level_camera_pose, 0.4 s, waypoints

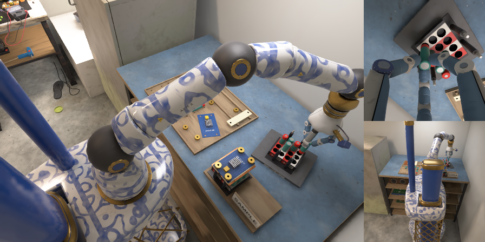R 435 629 407, 0 100 -3, -91 2 40, 14, tips 0 -15 146, 14 7 146, -13 7 147. Base. Camera 1597, 1 79 61, 100 -2 0
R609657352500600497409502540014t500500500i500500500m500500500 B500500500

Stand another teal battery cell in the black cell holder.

R609659352501600497409502540000t500505498i494496497m506497497
